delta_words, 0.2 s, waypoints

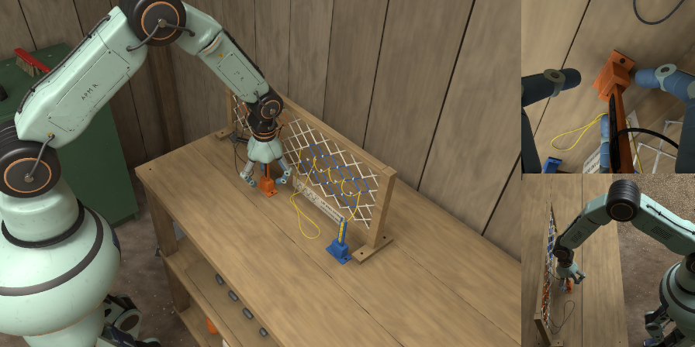R 1 874 933, 1 100 1, 80 -1 60, 60, tips 0 -38 140, 33 19 140, -33 19 139. Base. Camera 1742, -1 68 74, 100 1 0

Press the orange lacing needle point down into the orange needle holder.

R down 13 tipaway 0 close 1t500500500i501501499m499500500 B500500500
